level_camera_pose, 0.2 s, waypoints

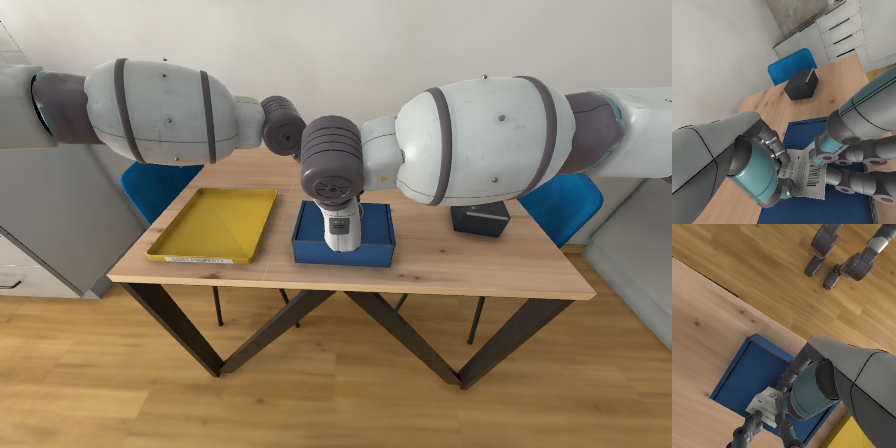R 26 361 423, 6 50 87, -4 87 -49, 0, tips 21 49 153, 30 65 155, 5 66 155. L 17 383 505, 3 100 4, -86 5 -52, 24, tips 21 -36 153, 30 -80 155, 6 -81 155. Base. Head 4 42. Camera 1247, 0 67 75, 100 0 0
R506590356506550587496587451000t500500500i500500500m500500500 L504596376503600504414505448024t500500500i500500500m500500500 B500500500 E500500

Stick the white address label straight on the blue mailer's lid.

R507590356506549587495587451000t500499500i500501500m500501500 L504599377504600504415506448024t501501501 E501500
